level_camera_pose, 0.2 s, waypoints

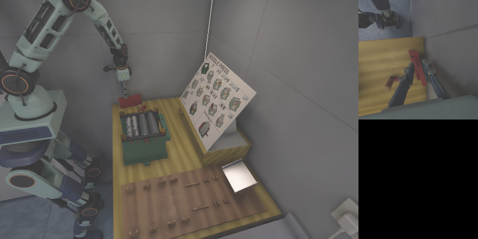R -308 607 1012, -6 99 12, -44 -14 89, 27. Base. Camera 700, 3 62 79, 100 -4 0
R423652503494599512456486589027 B500500500

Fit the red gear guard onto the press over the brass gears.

R423655503494599512457486589027
